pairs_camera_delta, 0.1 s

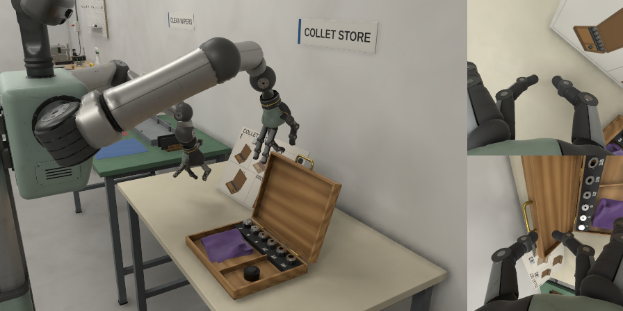R 166 -35 1345, 35 80 49, -80 53 -29, 22, tips 0 -21 145, 23 102 129, 0 19 146, -23 102 129. L -140 87 1761, 18 74 64, 92 11 -38, 22, tips 0 21 145, 23 -102 129, 0 -19 146, -23 -103 129. Base. Camera 788, -1 -94 -34

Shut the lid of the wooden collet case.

R: position x=+30 y=-3 z=+17 rotation rx=+0.2 ry=+0.2 rz=-0.4 grip=+1 thumb thumb_x=+0 thumb_y=+1 thumb_z=+0 index index_x=+0 index_y=+0 index_z=+0 middle middle_x=+0 middle_y=+1 middle_z=+0 ring ring_x=+0 ring_y=+0 ring_z=+1 | L: position x=-17 y=-12 z=+30 rotation rx=+3.9 ry=+5.4 rz=+1.2 thumb thumb_x=+0 thumb_y=+0 thumb_z=+0 index index_x=+0 index_y=+0 index_z=+0 middle middle_x=+0 middle_y=+0 middle_z=+0 ring ring_x=+0 ring_y=+0 ring_z=+0 | base forward=+0 left=+0 turn_left=+0.0
